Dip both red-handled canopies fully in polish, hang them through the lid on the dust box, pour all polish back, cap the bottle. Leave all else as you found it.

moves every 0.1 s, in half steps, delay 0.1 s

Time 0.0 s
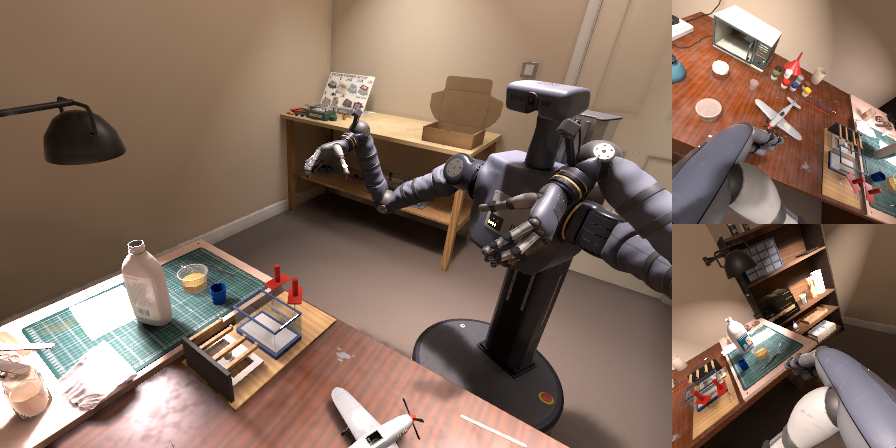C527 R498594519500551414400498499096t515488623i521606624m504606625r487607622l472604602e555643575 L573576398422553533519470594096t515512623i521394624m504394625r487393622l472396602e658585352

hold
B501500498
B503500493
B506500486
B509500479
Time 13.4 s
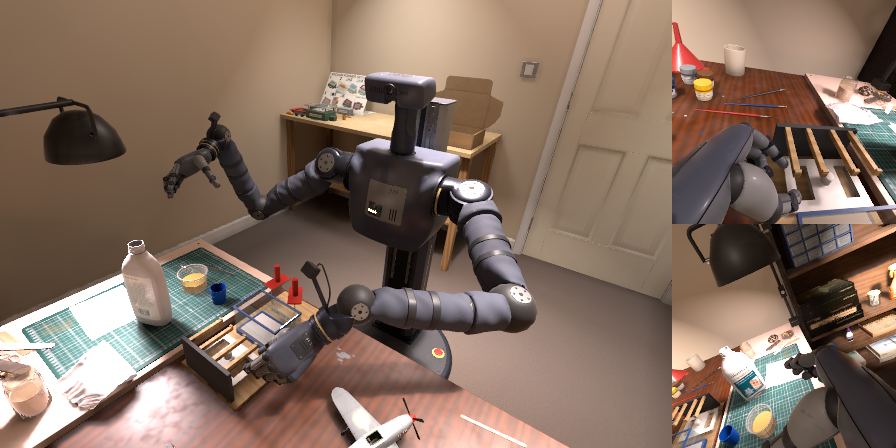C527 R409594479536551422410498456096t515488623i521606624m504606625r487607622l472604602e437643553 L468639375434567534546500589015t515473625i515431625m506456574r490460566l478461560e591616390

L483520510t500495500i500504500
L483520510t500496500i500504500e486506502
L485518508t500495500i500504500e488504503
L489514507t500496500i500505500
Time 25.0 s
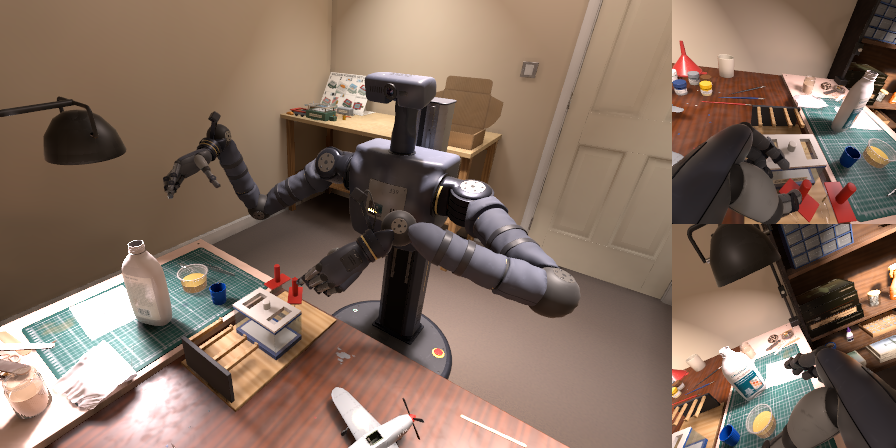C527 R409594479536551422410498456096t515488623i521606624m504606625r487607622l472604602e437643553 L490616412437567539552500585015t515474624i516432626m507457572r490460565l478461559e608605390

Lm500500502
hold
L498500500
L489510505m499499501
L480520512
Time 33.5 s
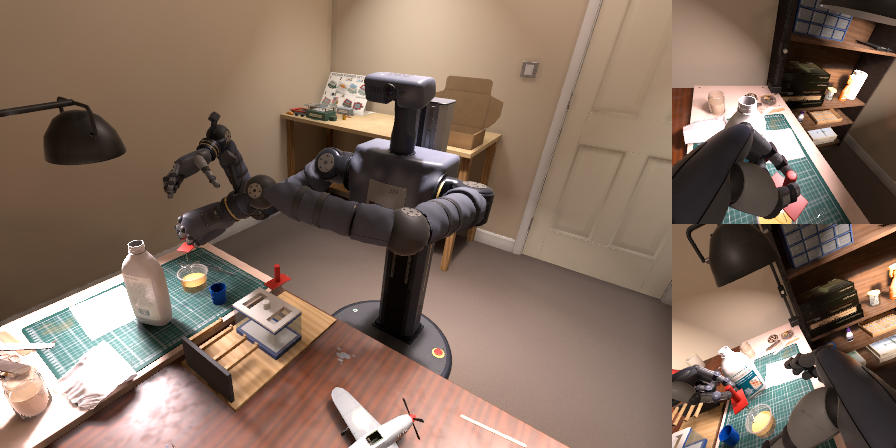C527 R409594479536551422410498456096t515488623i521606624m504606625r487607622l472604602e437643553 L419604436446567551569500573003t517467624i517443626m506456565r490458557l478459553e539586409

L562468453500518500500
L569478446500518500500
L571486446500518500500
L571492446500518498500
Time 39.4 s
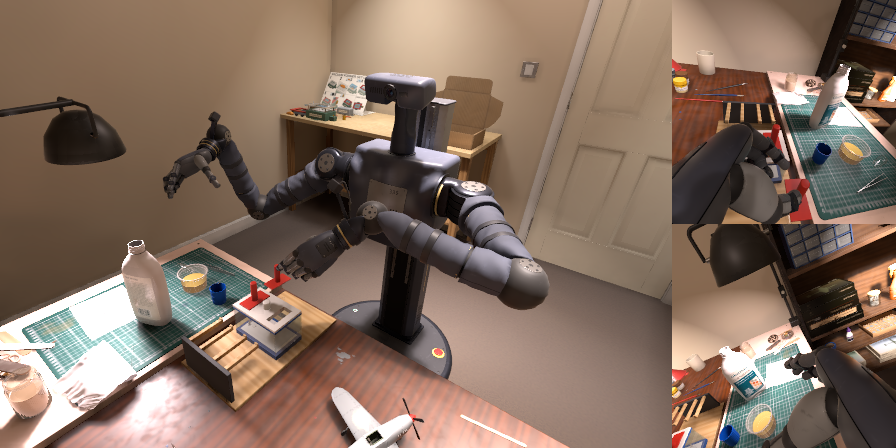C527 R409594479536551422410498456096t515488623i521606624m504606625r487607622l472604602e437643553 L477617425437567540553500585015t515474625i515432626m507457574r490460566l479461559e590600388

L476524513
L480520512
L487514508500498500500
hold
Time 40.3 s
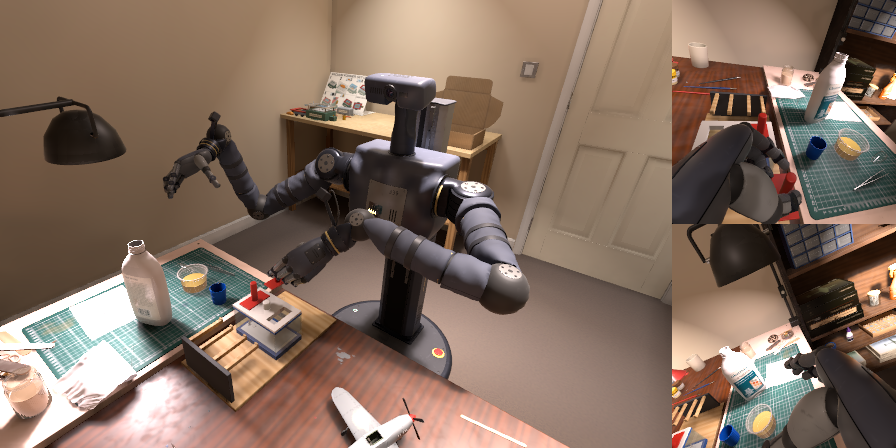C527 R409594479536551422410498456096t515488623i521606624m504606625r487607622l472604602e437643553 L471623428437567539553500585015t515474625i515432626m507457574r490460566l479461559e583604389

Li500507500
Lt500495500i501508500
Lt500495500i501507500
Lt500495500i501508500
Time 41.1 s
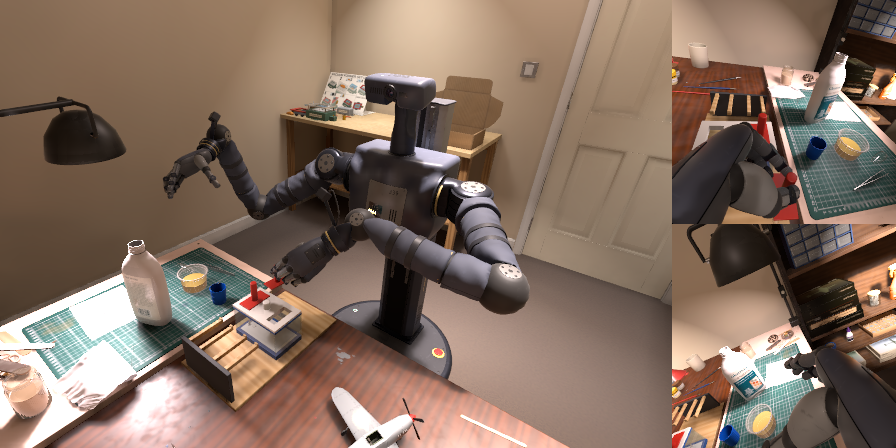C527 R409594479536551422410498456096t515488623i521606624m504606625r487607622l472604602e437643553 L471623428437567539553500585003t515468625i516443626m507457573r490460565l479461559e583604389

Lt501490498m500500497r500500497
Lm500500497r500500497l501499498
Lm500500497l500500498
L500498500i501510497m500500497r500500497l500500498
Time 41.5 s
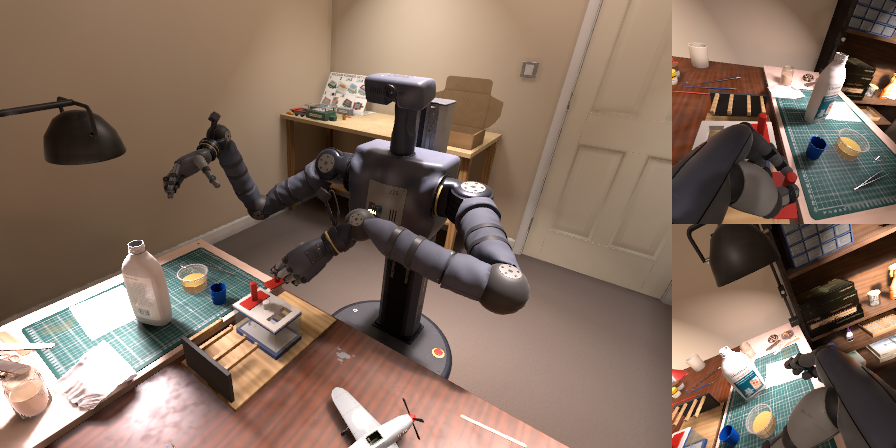C527 R409594479536551422410498456096t515488623i521606624m504606625r487607622l472604602e437643553 L471623428437567539553500585002t515467625i516443626m507456569r490460561l479460556e583604389

L500484500m500500497l500500498
L496468501
L477450509m500499498r500499499l500499499
L452440516e445458507
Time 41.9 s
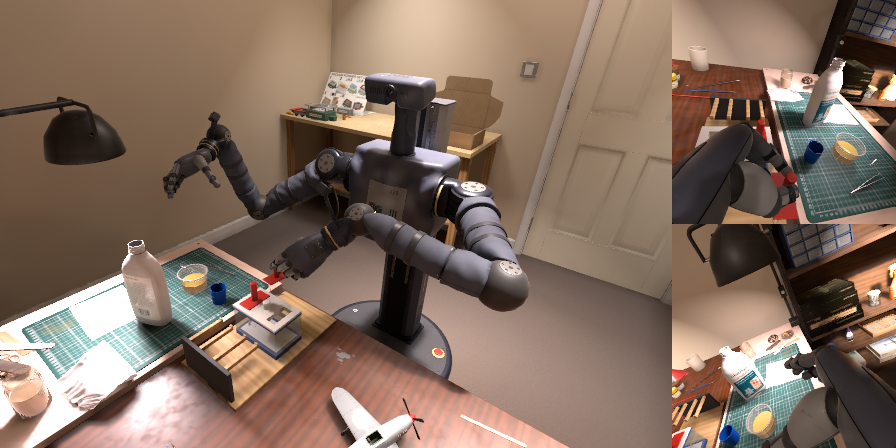C527 R409594479536551422410498456096t515488623i521606624m504606625r487607622l472604602e437643553 L471619428437567539553500585003t515467625i516443626m507456566r490460559l479460553e583602389

L427442519e425458517
L411452521m500500499r499499499l500499499e410466527
L401462520e409476533
L397470518e413476540
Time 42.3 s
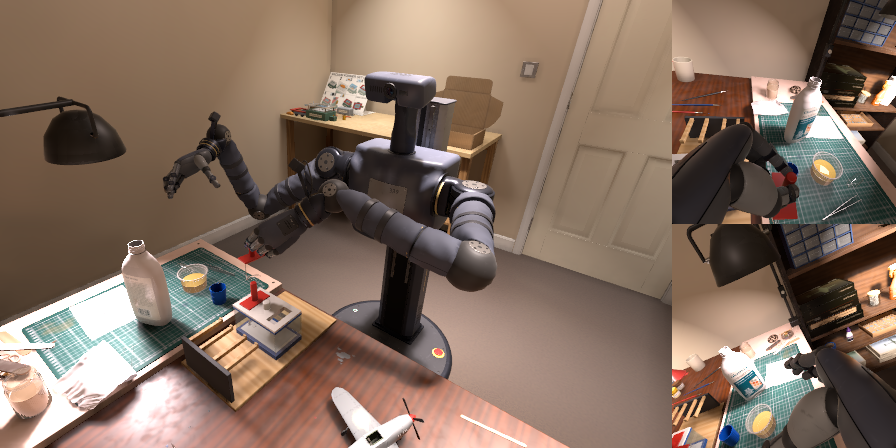C527 R409594479536551422410498457096t515488623i521606624m504606625r487607622l472604602e437643553 L454607433437567540553499585003t515467625i516443626m507455565r490459558l478459553e567594392

L395476517e412482548
L393482515e413486554
L397490516e423494555
L408500513e435484554
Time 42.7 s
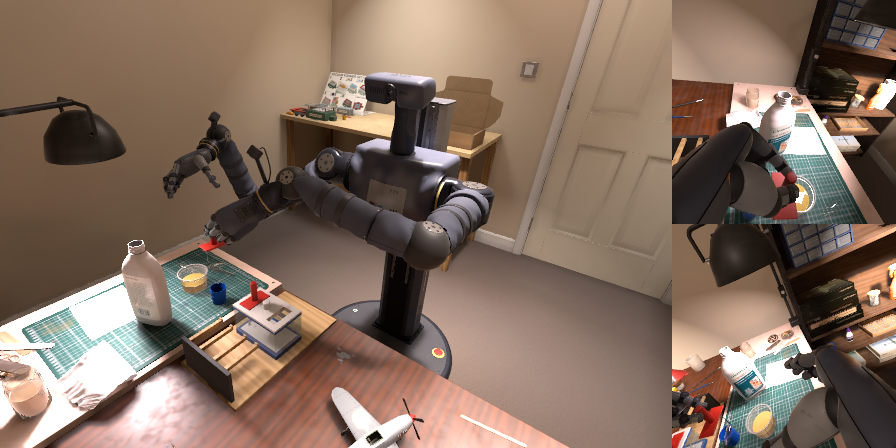C527 R409594479536551422410498457096t515488623i521606624m504606625r487607622l472604602e437643553 L431603436438567540553499585003t515467625i516443626m507455564r490458558l478459552e548589402

L428504509e452472546
L453502504e472472533
L480500502e486484516
Le498496504
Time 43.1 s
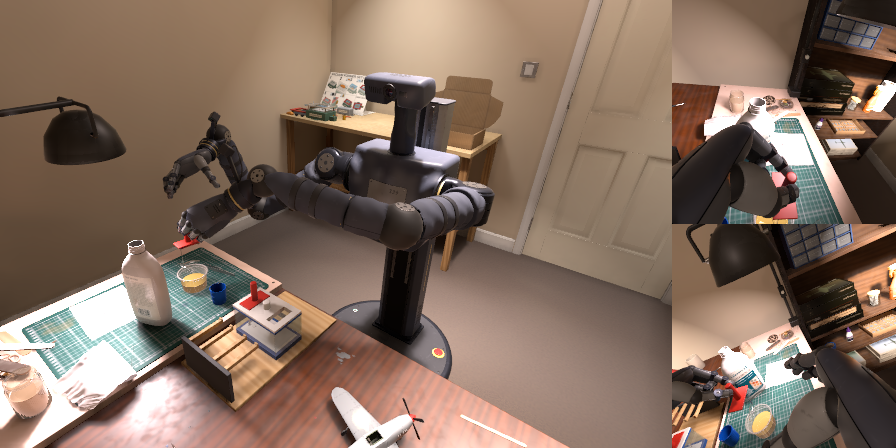C527 R409594479536551422410498456096t515488623i521606624m504606625r487607622l472604602e437643553 L417603438437567540553500585003t515467625i516443626m507455564r490458558l478459552e536584412

hold
L500500498
hold
L500510500502500502500
L502522498506500503500
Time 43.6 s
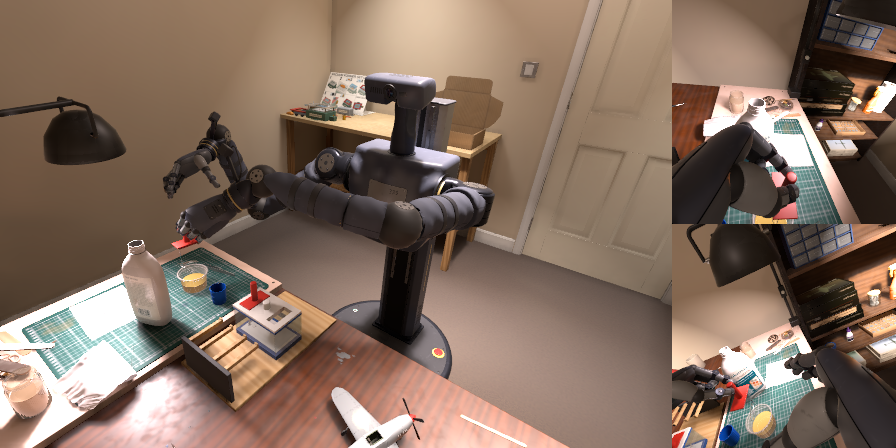C527 R409594479536551422410498456096t515488623i521606624m504606625r487607622l472604602e437643553 L417603438437567539553500585003t515467625i516443626m507455564r490458558l478459552e536584413

L502532496
L502534498504500502500t502490497r500499500
L502534502
L500536500
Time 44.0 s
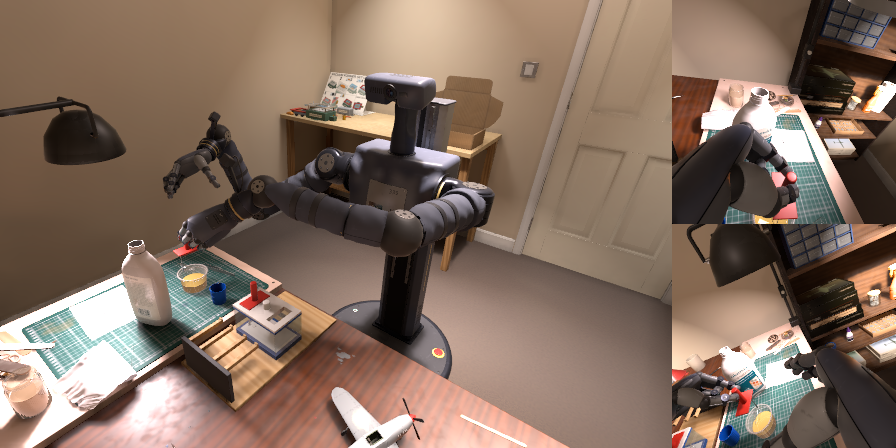C527 R409594479536551422410498456096t515488623i521606624m504606625r487607622l472604602e437643553 L417608438436565541553498585003t515467625i516443626m507455564r490458558l478459552e537589411

L500532500e500512498
L500526500e498506500
L502520500
L502518500
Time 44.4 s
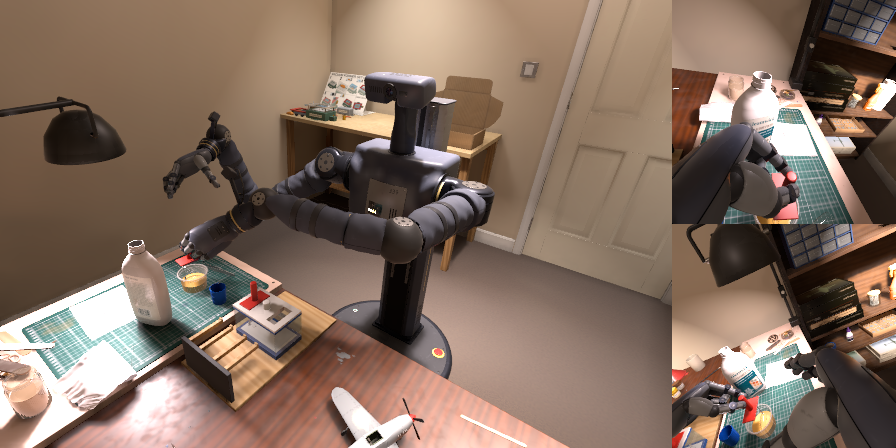C527 R409594479536551422410498456096t515488623i521606624m504606625r487607622l472604602e437643553 L417616438436564542553498585003t515467625i516443626m507455564r490458558l478459552e537592411

L500514500
L500512500
L500508500
hold
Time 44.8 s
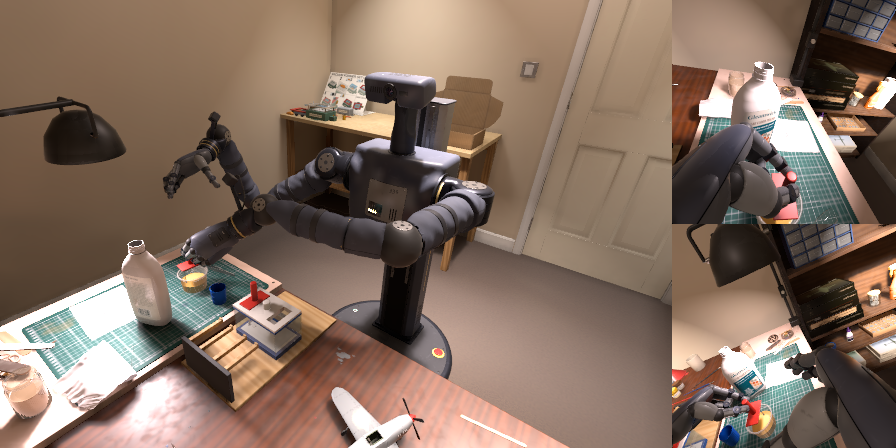C527 R409594479536551422410498456096t515488623i521606624m504606625r487607622l472604602e437643553 L417619438436564542553498585003t515467625i516443626m507455564r490458558l478459552e537594411

hold
L500494500
L500490500
L500488500
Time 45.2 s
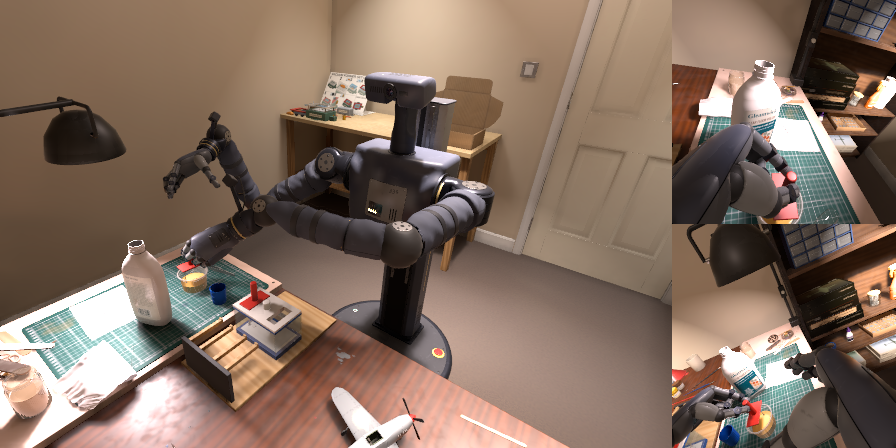C527 R409594479536551422410498456096t515488623i521606624m504606625r487607622l472604602e437643553 L417619438436564542553498585003t515467625i516443626m507455564r490458558l478459552e537594411

L502488500
L502488500
L500486500
L500486500
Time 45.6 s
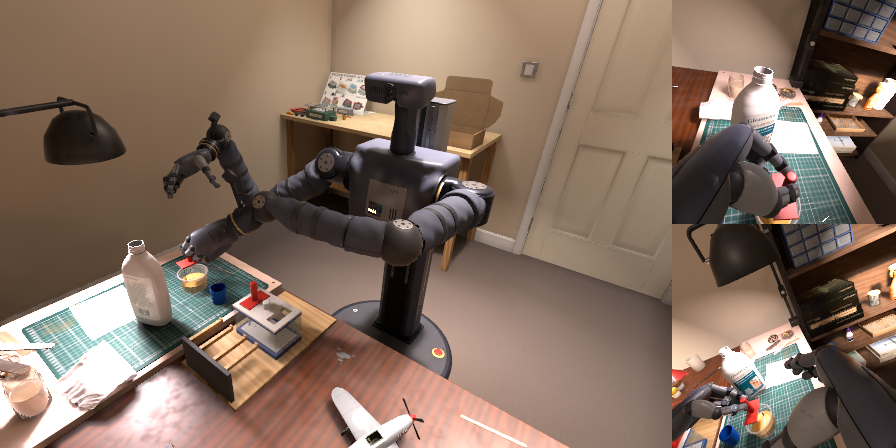C527 R409594479536551422410498456096t515488623i521606624m504606625r487607622l472604602e437643553 L417617438436564542553498585003t515467625i516443626m507455564r490458558l478459552e537593411

L500486500
L500484500
L500478500
L502472500
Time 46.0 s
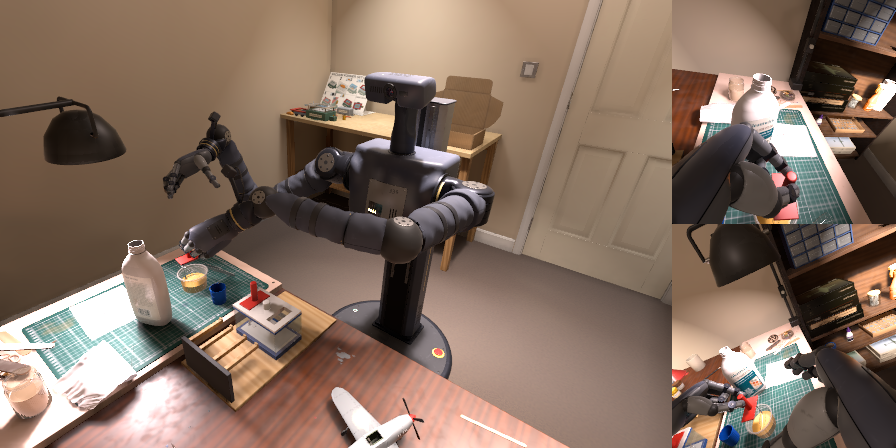C527 R409594479536551422410498456096t515488623i521606624m504606625r487607622l472604602e437643553 L417614438436564541553498585003t515467625i516443626m507455564r490458558l478459552e537591411

L502468500e504476500
L502466498e502472502
L507462495e508464499
L525454481
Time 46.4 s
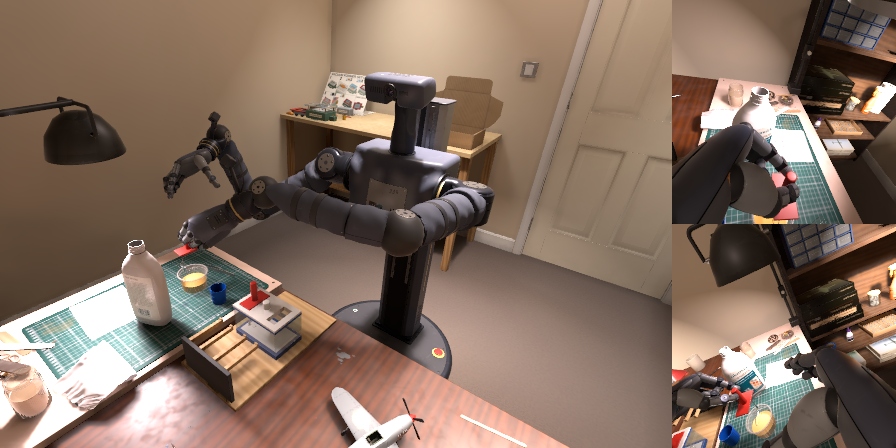C527 R409594479536551422410498456096t515488623i521606624m504606625r487607622l472604602e437643553 L417608438436564542553498585003t515467625i516443626m507455564r490458558l478459552e537587411

L545448463500498500500
L558446453
L563450449498498500500e559472463
L563452449
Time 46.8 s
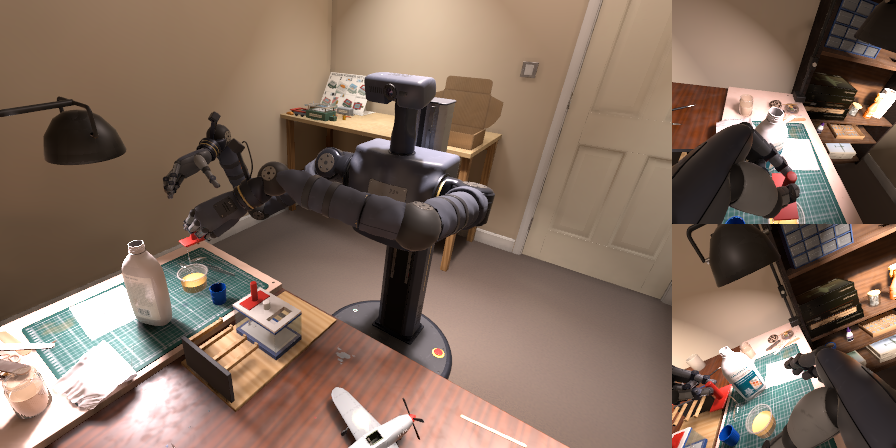C527 R409594479536551422410498456096t515488623i521606624m504606625r487607622l472604602e437643553 L426597431435564541552498585003t515467625i516443626m507455564r490458558l478459552e545581406

L565458449500498500500
L567462446500496500500
L569468444e568488470
L573476445500498498500e574490471
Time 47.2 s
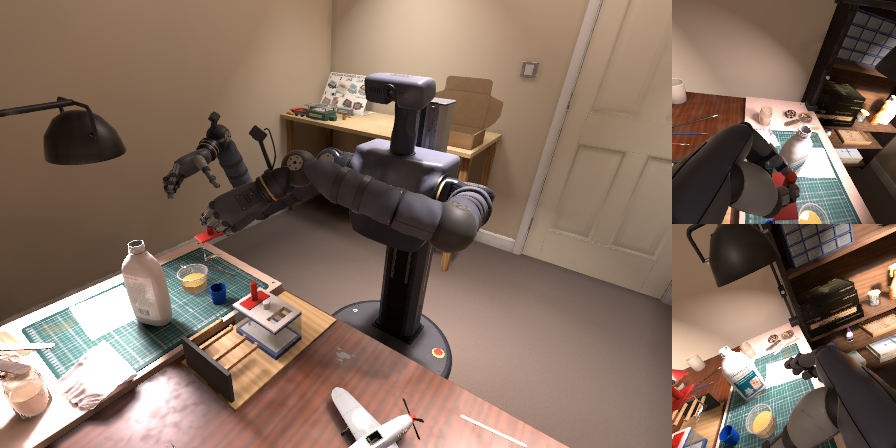C527 R409594479537551422410498456096t515488623i521606624m504606625r487607622l472604602e437643553 L440587420434564538550499587003t515467625i516443626m507455564r490458558l478459552e559577398

L575484445498496498500e576500473
L575498445498496500500e576510475
L575510447500498500500e577518477
L573526450500498500500e581524480
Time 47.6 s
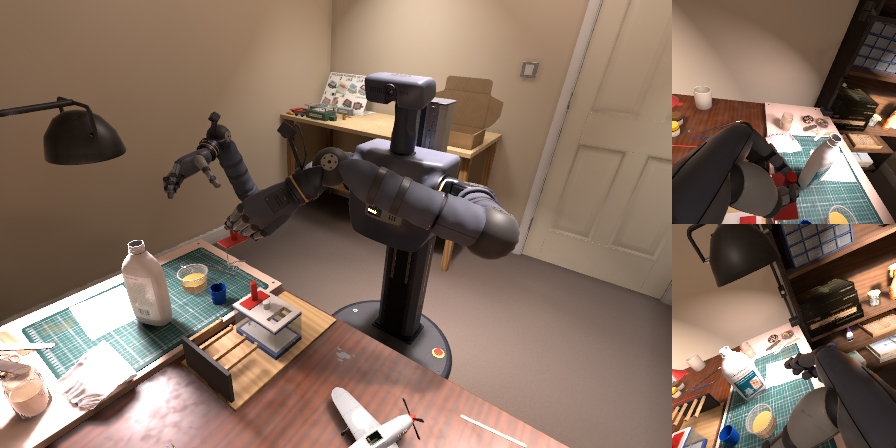C527 R409594479536551422410498456096t515488623i521606624m504606625r487607622l472604602e437643553 L456584408433565536547500588003t515467625i516443626m507455564r490458558l478459552e575577393

L570540454500496500500
L563552461500496500500
L554558468
L541550479500498498500
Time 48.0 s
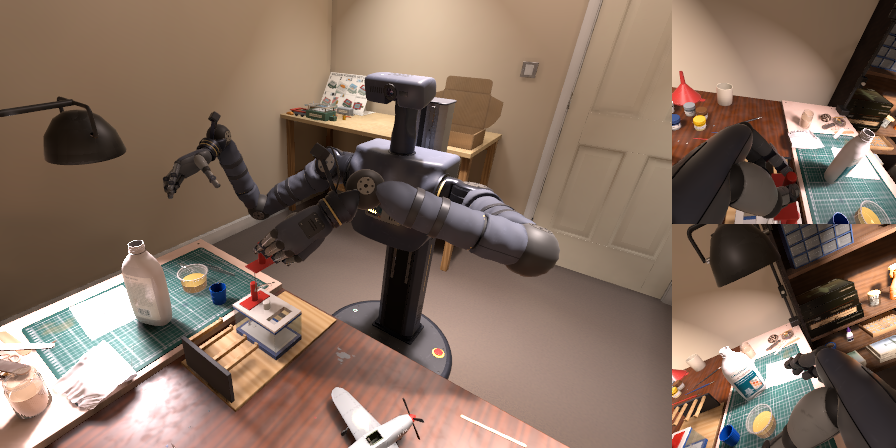C527 R409594479536551422410498456096t515488623i521606624m504606625r487607622l472604602e437643553 L471592398432565534545500589003t515467625i516443626m507455564r490458558l478459552e592583389

L526534487
L513516496
L504506499
hold
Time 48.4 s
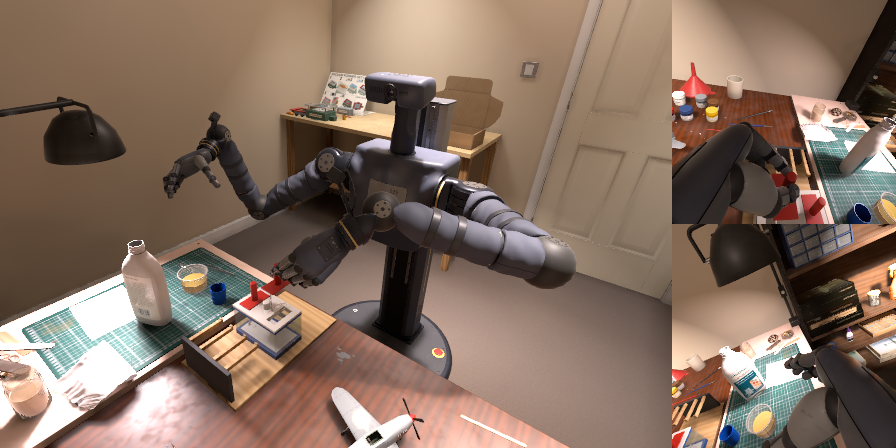C527 R409594479536551422410498456096t515488623i521606624m504606625r487607622l472604602e437643553 L478600395432565534544500590003t515467625i516443626m507455564r490458558l478459552e599588389

hold
L500510500498500502500
L500522500498500504500
L500534500e508514499
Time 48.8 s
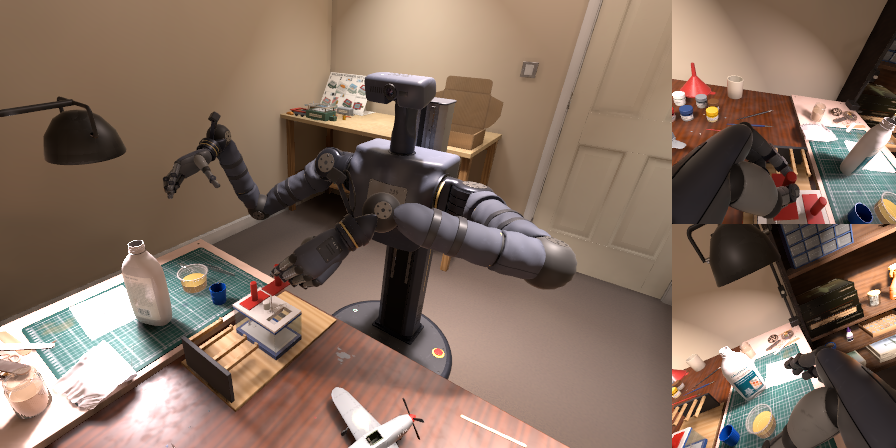C527 R409594479536551422410498456096t515488623i521606624m504606625r487607622l472604602e437643553 L478601394432565533544501590003t515467625i516443626m507455564r490458558l478459552e600589389

L500540500500500502500e508516499
L500542502e506520499
L500542500e506522499
L500538500e500518500
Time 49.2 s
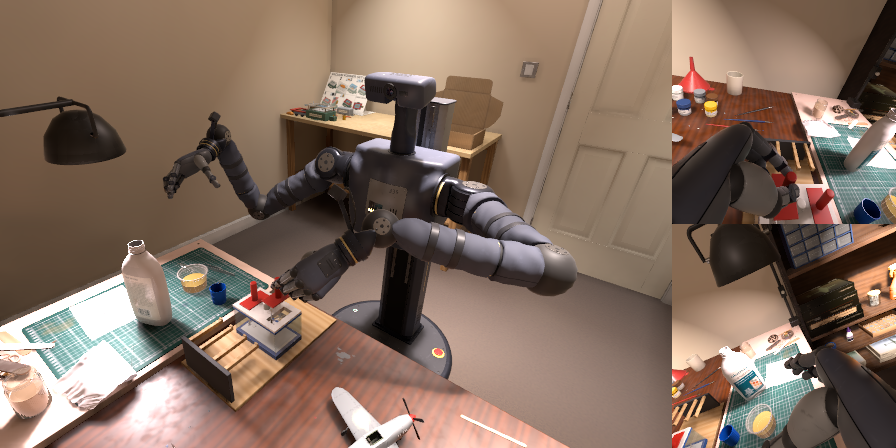C527 R409594479536551422410498456096t515488623i521606624m504606625r487607622l472604602e437643553 L478609395431564533544502590003t515467625i516443626m507455564r490458558l478459552e601592388

L500536500
L500528500
L502520500
L502514500
